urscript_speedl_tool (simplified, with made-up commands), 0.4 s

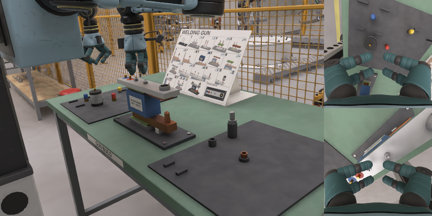R -93 210 924, 0 100 -1, -6 -1 -100, 17, tips 19 -17 109, 19 16 109, -19 17 109, -19 -17 109. L -290 217 1211, 0 100 0, 64 0 77, 18, tips 19 17 109, 19 -17 109, -19 -16 109, -19 17 109. Base. Camera 381, -3 33 94, 100 9 0

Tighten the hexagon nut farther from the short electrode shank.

right: speedl(in_tool([-0.025, -0.010, 0.003, 0.01, 0.00, -1.77]), a=5)
right: rq_move(215)
right: set_thumb([0.000, 0.000, 0.000])
right: set_index([0.000, 0.000, 0.000])
right: set_middle([0.000, 0.000, 0.000])
right: set_ring([0.000, 0.000, 0.000])
left: speedl(in_tool([0.000, 0.000, 0.000, 0.00, 0.00, 0.00]), a=5)
left: rq_move(215)
left: set_thumb([0.000, 0.000, 0.000])
left: set_index([0.000, 0.000, 0.000])
left: set_middle([0.000, 0.000, 0.000])
left: set_ring([0.000, 0.000, 0.000])
set_base([0.000, 0.000, 0.000])
